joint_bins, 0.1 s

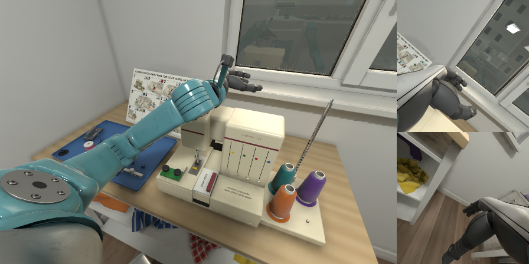R joints -23 38 1 114 20 -43 20, 341 -361 678, 0 0 -100, 100 0 0, 96, tips 15 -12 123, 21 106 124, 4 106 125. L joints 47 46 -22 132 9 -78 129, 583 261 1169, 84 -51 -19, -52 -85 -1, 52, tips 15 -13 124, 24 -80 126, 6 -80 125. Torso joints 272. Base. Head 43 37. Camera 146 59 1341, 59 54 -60, 68 -74 0

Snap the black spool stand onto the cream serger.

128 128 128 128 128 128 128 255 128 128 128 128 128 128 128 128 128 116 153 147 119 167 150 113 136 128 128 128 128 128 128 128 128 128 128 128 128 128 128 128
